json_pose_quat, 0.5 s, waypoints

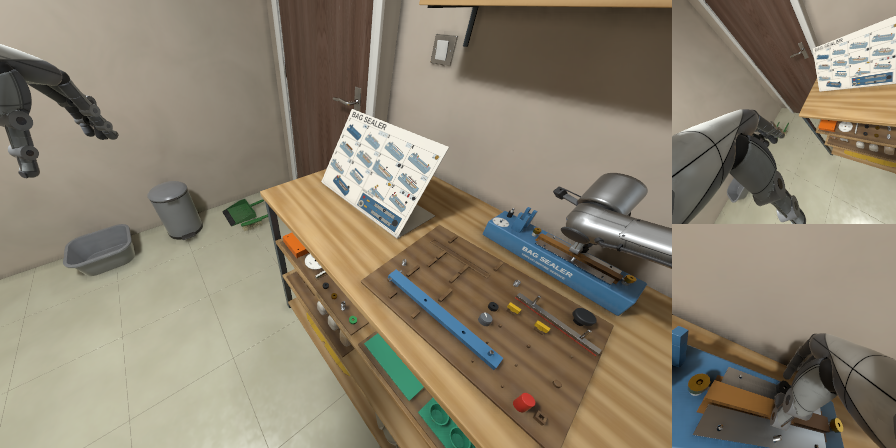R 663 -614 75, 0 -4 -100, 41 -91 3, 13, tips 17 31 122, 18 73 123, 7 48 73, -11 44 65. L 472 399 414, 0 0 -100, -100 0 0, 104, tips 9 10 133, 25 -112 135, 6 -113 135, -11 -113 131. Base. Camera 139 5 572, 76 5 -65, 6 -100 0
{"right": {"position": [0.663, -0.614, 0.075], "rotation": [0.017, 0.978, 0.210, -0.003], "gripper": 0.013, "thumb": [0.017, 0.031, 0.122], "index": [0.018, 0.073, 0.123], "middle": [0.007, 0.048, 0.073], "ring": [-0.011, 0.044, 0.065]}, "left": {"position": [0.472, 0.399, 0.414], "rotation": [0.001, 0.707, -0.707, -0.001], "gripper": 0.104, "thumb": [0.009, 0.010, 0.133], "index": [0.025, -0.112, 0.135], "middle": [0.006, -0.113, 0.135], "ring": [-0.011, -0.113, 0.131]}, "base": [0.000, 0.000, 0.000]}

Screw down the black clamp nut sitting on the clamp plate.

{"right": {"position": [0.662, -0.615, 0.075], "rotation": [0.011, 0.758, 0.652, 0.006], "thumb": [0.017, 0.030, 0.122], "index": [0.018, 0.072, 0.124], "middle": [0.007, 0.048, 0.079], "ring": [-0.011, 0.043, 0.070]}, "left": {"rotation": [0.001, 0.707, -0.707, 0.000]}}
